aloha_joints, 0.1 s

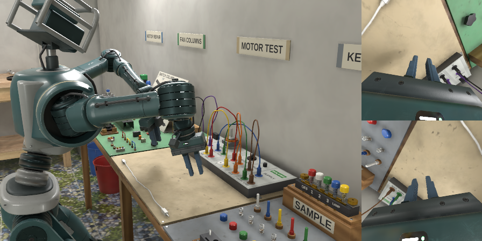R joints 109 48 -118 122 78 -75 20, 425 -212 94, 23 -13 -96, -79 56 -26, 22. L joints 109 35 -117 120 81 -74 31, 416 147 93, 22 13 -97, 78 57 26, 22. Torso joints 360. Base. Camera -63 -1224 572, 38 89 -26, 92 -40 -1
[1.896, 0.611, -2.050, 2.097, 1.412, -1.294, 0.542, 0.20, 1.894, 0.836, -2.063, 2.128, 1.355, -1.302, 0.351, 0.20, 0.360, 0.000, 0.000, 0.000]

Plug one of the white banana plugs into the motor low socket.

[1.923, 0.565, -2.080, 2.164, 1.512, -1.423, 0.460, 0.20, 1.947, 0.839, -2.134, 2.224, 1.395, -1.441, 0.261, 0.20, 0.360, 0.000, 0.000, 0.000]
